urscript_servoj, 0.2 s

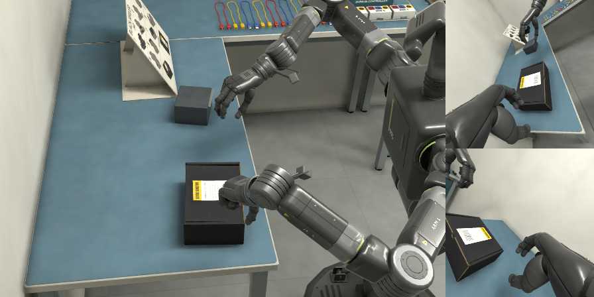R joints 125 57 -117 120 53 -34 60, 528 -140 192, 37 21 -91, 79 44 42, 45, tips 15 17 125, 23 76 126, 6 77 126, -10 40 66, -21 39 60. L joints 89 57 -63 91 106 -75 -27, 520 245 193, 4 -7 -100, -49 87 -8, 40, tips 15 -19 124, 24 -74 125, 6 -75 125, -10 -40 66, -22 -39 60. Torso joints 247. Base. Camera 616 1187 1175, -4 -77 -64, -100 4 1
servoj([2.1836, 0.9867, -2.0369, 2.0932, 0.9280, -0.5851, 1.0538]) # right
rq_move(136) # right
set_thumb([0.015, 0.017, 0.125]) # right
set_index([0.023, 0.076, 0.126]) # right
set_middle([0.006, 0.077, 0.126]) # right
set_ring([-0.010, 0.040, 0.066]) # right
set_little([-0.021, 0.039, 0.060]) # right
servoj([1.5594, 1.0013, -1.1014, 1.5862, 1.8532, -1.3100, -0.4720]) # left
rq_move(148) # left
set_thumb([0.015, -0.019, 0.124]) # left
set_index([0.024, -0.074, 0.125]) # left
set_middle([0.006, -0.075, 0.125]) # left
set_ring([-0.010, -0.040, 0.066]) # left
set_little([-0.022, -0.039, 0.060]) # left
set_torso([0.247])
set_base([0.000, 0.000, 0.0000])

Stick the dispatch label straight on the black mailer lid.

servoj([2.1858, 0.9874, -2.0353, 2.0973, 0.9291, -0.5891, 1.0554]) # right
rq_move(135) # right
set_index([0.023, 0.077, 0.126]) # right
set_index([0.024, -0.075, 0.125]) # left
set_ring([-0.010, -0.041, 0.066]) # left
set_little([-0.021, -0.039, 0.059]) # left
set_base([0.000, 0.000, -0.0001])
